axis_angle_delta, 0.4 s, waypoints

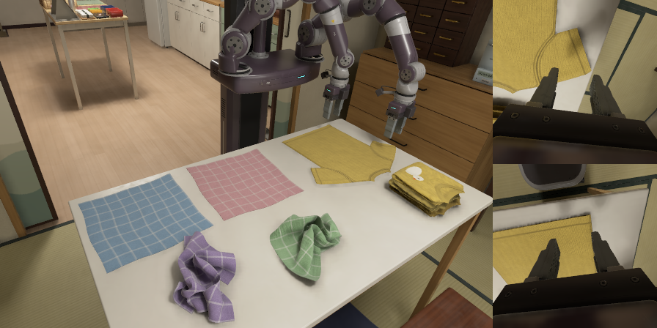R 303 123 854, -1 -2 -100, -6 100 -2, 51. L 528 215 853, 0 0 -100, -7 100 0, 51. Base. Camera 1140 -853 1420, -69 47 -56, 54 84 4

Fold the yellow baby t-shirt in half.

right position: 0.0 0.9 -0.4; rotation: 0.99 -0.10 0.09 0.3
left position: 0.3 0.3 -0.4; rotation: 0.57 -0.82 0.00 0.2
base: 0.0 0.0 0.0
